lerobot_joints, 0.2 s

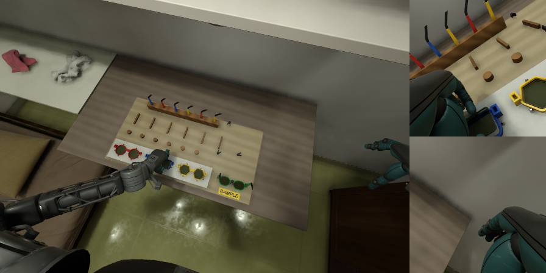R joints 72 98 -77 128 -113 54 -142, 449 -409 341, 0 0 -100, 100 0 0, 96, tips 15 -12 123, 21 106 124, 4 106 125, -13 107 122. L joints -21 57 -34 124 -7 -48 68, 321 244 35, 1 -6 -100, -100 2 -1, 20, tips 17 -22 107, 17 -69 108, 7 -45 64, -10 -42 57. Torso joints 463. Base. Head 17 69. Camera 213 17 821, 35 11 -93, 30 -96 0
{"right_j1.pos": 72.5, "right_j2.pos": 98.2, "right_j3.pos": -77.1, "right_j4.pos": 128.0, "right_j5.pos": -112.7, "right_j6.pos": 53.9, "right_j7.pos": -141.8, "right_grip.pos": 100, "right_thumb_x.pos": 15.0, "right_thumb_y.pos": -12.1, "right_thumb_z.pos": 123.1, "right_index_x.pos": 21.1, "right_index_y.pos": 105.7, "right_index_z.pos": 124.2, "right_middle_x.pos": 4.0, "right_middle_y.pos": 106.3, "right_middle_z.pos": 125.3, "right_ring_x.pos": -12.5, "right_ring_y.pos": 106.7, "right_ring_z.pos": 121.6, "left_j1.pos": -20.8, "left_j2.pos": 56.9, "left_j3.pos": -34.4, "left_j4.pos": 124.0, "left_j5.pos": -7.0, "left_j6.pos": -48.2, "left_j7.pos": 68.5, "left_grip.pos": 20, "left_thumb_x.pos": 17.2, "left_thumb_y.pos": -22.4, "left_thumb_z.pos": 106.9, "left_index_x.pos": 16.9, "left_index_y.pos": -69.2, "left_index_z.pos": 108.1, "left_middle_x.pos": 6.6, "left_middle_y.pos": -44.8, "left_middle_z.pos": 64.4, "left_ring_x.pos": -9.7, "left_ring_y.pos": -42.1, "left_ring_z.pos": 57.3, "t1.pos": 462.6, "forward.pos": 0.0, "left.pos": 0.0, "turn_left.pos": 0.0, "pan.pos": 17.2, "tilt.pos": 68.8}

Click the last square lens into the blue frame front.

{"right_j1.pos": 72.5, "right_j2.pos": 98.2, "right_j3.pos": -77.1, "right_j4.pos": 128.0, "right_j5.pos": -112.8, "right_j6.pos": 53.9, "right_j7.pos": -141.8, "right_grip.pos": 100, "right_thumb_x.pos": 14.9, "right_thumb_y.pos": -12.0, "right_thumb_z.pos": 123.1, "right_index_x.pos": 21.1, "right_index_y.pos": 105.6, "right_index_z.pos": 124.3, "right_middle_x.pos": 3.9, "right_middle_y.pos": 106.3, "right_middle_z.pos": 125.3, "right_ring_x.pos": -12.6, "right_ring_y.pos": 106.7, "right_ring_z.pos": 121.6, "left_j1.pos": -20.8, "left_j2.pos": 56.4, "left_j3.pos": -34.6, "left_j4.pos": 123.0, "left_j5.pos": -7.5, "left_j6.pos": -47.5, "left_j7.pos": 68.5, "left_grip.pos": 5, "left_thumb_x.pos": 16.7, "left_thumb_y.pos": -25.1, "left_thumb_z.pos": 106.0, "left_index_x.pos": 18.0, "left_index_y.pos": -64.8, "left_index_z.pos": 106.7, "left_middle_x.pos": 6.7, "left_middle_y.pos": -44.9, "left_middle_z.pos": 64.5, "left_ring_x.pos": -9.7, "left_ring_y.pos": -41.3, "left_ring_z.pos": 58.0, "t1.pos": 462.6, "forward.pos": 0.0, "left.pos": 0.0, "turn_left.pos": 0.0, "pan.pos": 17.3, "tilt.pos": 68.8}
